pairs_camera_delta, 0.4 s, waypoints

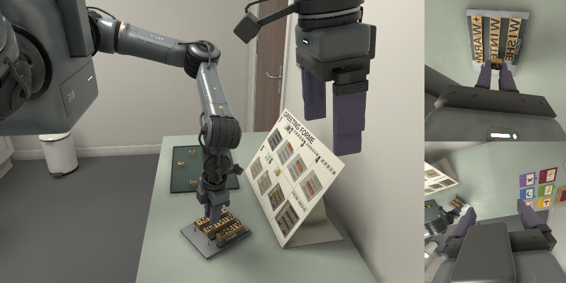R 147 -21 399, 17 88 44, 5 44 -90, 94. L 0 217 924, -4 83 55, 48 50 -72, 21. Base. Camera 697, -2 -89 -45

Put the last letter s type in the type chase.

R: position x=+0 y=-1 z=+0 rotation rx=+0.1 ry=+0.0 rz=+0.0 | L: position x=+4 y=+31 z=-22 rotation rx=+0.1 ry=-6.1 rz=-3.0 grip=-9 | base forward=+0 left=+0 turn_left=+0.0
